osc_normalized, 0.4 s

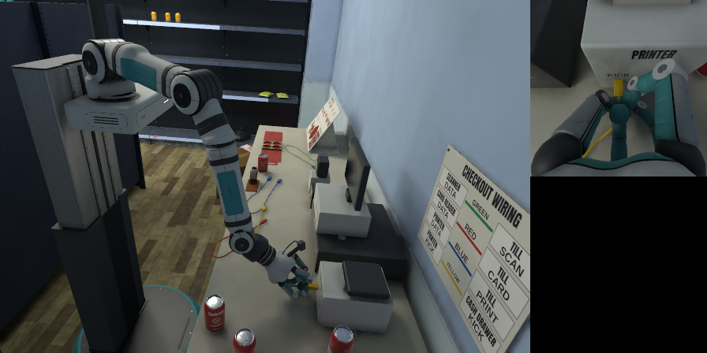R 701 -243 38, 80 0 -61, -49 -59 -64, 19, tips 0 17 120, 19 -10 106, 6 11 136, 14 -18 87, -9 0 134. Base. Camera 604 -949 760, -6 88 -46, 99 10 5

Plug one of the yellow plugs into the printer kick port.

[-0.048, 0.001, -0.025, 0.000, 0.000, 0.000, 0.95, 0.000, 0.000, 0.000, 0.000, 0.000, 0.000, 0.000, 0.000, 0.000, 0.000, 0.000, 0.000, 0.002, 0.009, -0.001, 0.000, 0.000, 0.000]
